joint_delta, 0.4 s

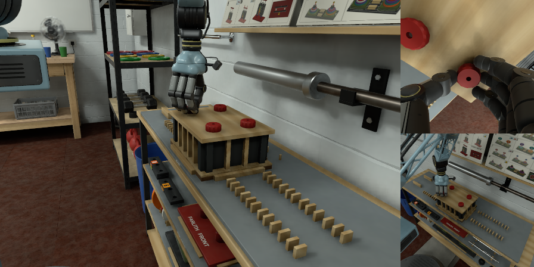R joints 32 45 47 124 -60 37 -151, 593 48 158, -1 2 -100, -86 -51 0, 35, tips 0 -28 175, 30 19 175, 0 31 178, -30 20 175. Torso joints 585. Camera 179 -800 389, 44 83 -33, 88 -47 1

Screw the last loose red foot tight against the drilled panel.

R428449404508585429884486t500507498i500503502m500491499r500503502 T499
